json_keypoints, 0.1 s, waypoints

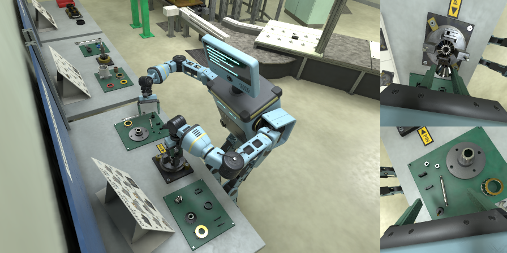R 462 -392 72, 13 45 -88, 96 -26 1, 110. L 498 42 144, 0 -1 -100, -100 0 0, 38. Base. Camera 899 770 1134, -40 -60 -69, -86 51 5
{"right": {"points": [445.9, -446.8, 177.3, 399.3, -375.2, 70.8, 524.7, -409.4, 72.3]}, "left": {"points": [498.3, 43.0, 264.5, 469.4, 41.7, 144.5, 527.2, 41.6, 144.5]}, "base": [0.0, 0.0, 0.000]}

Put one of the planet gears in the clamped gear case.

{"right": {"points": [445.7, -446.5, 177.0, 399.4, -374.3, 70.8, 524.9, -407.9, 72.8]}, "left": {"points": [499.8, 32.3, 264.8, 490.0, 31.9, 144.7, 510.2, 31.9, 144.8]}, "base": [0.5, -0.1, 0.001]}
